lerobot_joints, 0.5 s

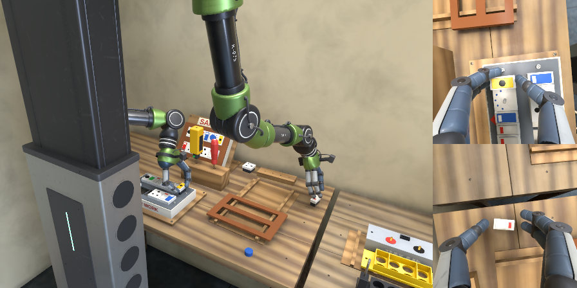R joints 18 7 67 -16 -36 165, 511 -439 62, -12 -40 -91, -99 5 11, 53, tips 0 -36 145, 12 34 146, -12 35 147. L joints -34 -14 92 31 -102 14, 250 -13 73, 4 -41 -91, -98 18 -13, 29, tips 0 24 145, 12 -14 144, -12 -30 147. Torso joints 825. Base. Camera -527 -574 676, 80 44 -41, 49 -87 3
{"right_j1.pos": 17.7, "right_j2.pos": 7.5, "right_j3.pos": 67.2, "right_j4.pos": -15.7, "right_j5.pos": -36.5, "right_j6.pos": 164.5, "right_grip.pos": 42, "right_thumb_x.pos": 0.0, "right_thumb_y.pos": -35.7, "right_thumb_z.pos": 145.5, "right_index_x.pos": 11.5, "right_index_y.pos": 34.0, "right_index_z.pos": 146.4, "right_middle_x.pos": -11.5, "right_middle_y.pos": 34.8, "right_middle_z.pos": 146.8, "left_j1.pos": -34.0, "left_j2.pos": -13.6, "left_j3.pos": 91.7, "left_j4.pos": 30.7, "left_j5.pos": -102.1, "left_j6.pos": 13.8, "left_grip.pos": 23, "left_thumb_x.pos": 0.0, "left_thumb_y.pos": 24.5, "left_thumb_z.pos": 144.8, "left_index_x.pos": 11.5, "left_index_y.pos": -13.6, "left_index_z.pos": 143.8, "left_middle_x.pos": -11.5, "left_middle_y.pos": -30.4, "left_middle_z.pos": 147.0, "t1.pos": 824.9, "forward.pos": 0.0, "left.pos": 0.0, "turn_left.pos": 0.0}

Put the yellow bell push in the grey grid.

{"right_j1.pos": 17.7, "right_j2.pos": 7.8, "right_j3.pos": 65.8, "right_j4.pos": -16.1, "right_j5.pos": -35.5, "right_j6.pos": 165.0, "right_grip.pos": 42, "right_thumb_x.pos": 0.0, "right_thumb_y.pos": -35.9, "right_thumb_z.pos": 145.6, "right_index_x.pos": 11.5, "right_index_y.pos": 34.1, "right_index_z.pos": 146.4, "right_middle_x.pos": -11.5, "right_middle_y.pos": 34.3, "right_middle_z.pos": 146.7, "left_j1.pos": -34.0, "left_j2.pos": -13.4, "left_j3.pos": 90.7, "left_j4.pos": 30.6, "left_j5.pos": -101.6, "left_j6.pos": 13.3, "left_grip.pos": 12, "left_thumb_x.pos": 0.0, "left_thumb_y.pos": 16.6, "left_thumb_z.pos": 142.9, "left_index_x.pos": 11.5, "left_index_y.pos": -14.2, "left_index_z.pos": 143.7, "left_middle_x.pos": -11.5, "left_middle_y.pos": -16.3, "left_middle_z.pos": 143.8, "t1.pos": 824.8, "forward.pos": -0.1, "left.pos": 0.0, "turn_left.pos": 0.0}
